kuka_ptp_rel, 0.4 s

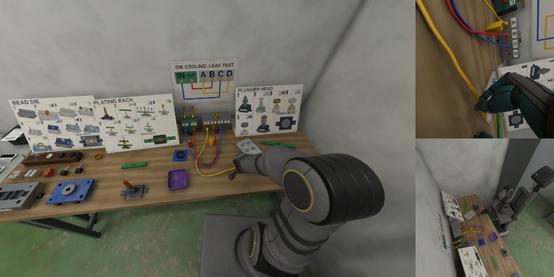R joints 13 5 25 144 74 -24 -98, 416 -5 48, 9 -51 -85, 96 29 -7, 0, tips 13 33 106, 14 49 107, 6 37 57. Torso joints 539. Base. Head 3 47. Camera 18 164 660, 68 4 -74, 6 -100 0

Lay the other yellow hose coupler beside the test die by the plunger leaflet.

PTP_REL {A1 7.07, A2 3.52, A3 2.07, A4 -4.82, A5 -32.67, A6 9.48, A7 14.65}
